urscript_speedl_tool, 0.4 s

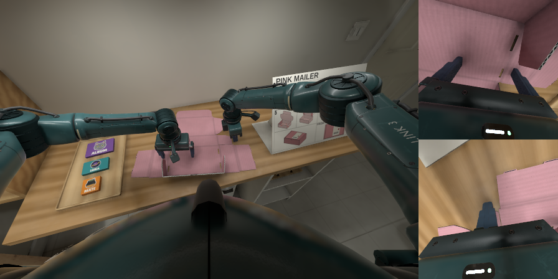R 115 516 442, 20 98 2, 7 1 -100, 0. L -129 517 356, -1 99 12, -100 0 -4, 109. Base. Head 0 50. Camera 532, 0 76 65, 100 0 0

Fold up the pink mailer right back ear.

speedl(in_tool([-0.034, 0.000, 0.004, 0.00, 0.00, -0.01]), a=5) # right
rq_move(255) # right
speedl(in_tool([0.000, 0.000, 0.000, 0.00, 0.00, 0.00]), a=5) # left
rq_move(0) # left
set_base([0.000, 0.000, 0.000])
set_head([0.00, 0.00])
